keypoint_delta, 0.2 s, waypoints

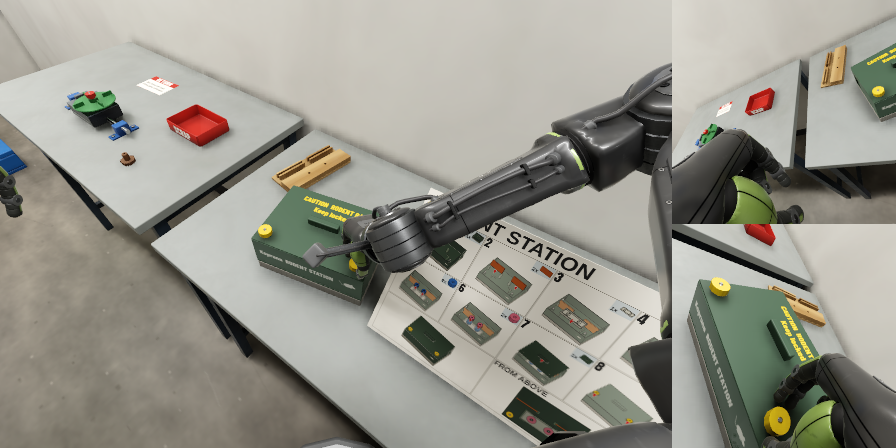R 39 505 344, 0 100 1, -23 -1 97, 35, tips 15 22 124, 23 72 126, 7 72 125, -10 40 65, -21 39 58. L -404 292 260, -1 100 0, -15 0 -99, 11, tips 15 -29 124, 15 -65 126, 6 -44 74, -10 -40 66, -21 -39 59. Base. Camera 626, 0 76 65, 100 0 0

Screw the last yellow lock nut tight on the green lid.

R501504501527500522470500475t500499500i500500500m500500500r500500501l500500501 L500500500501500504500500495t500500500i500500500m500500500r500500500l501500499 B500500500
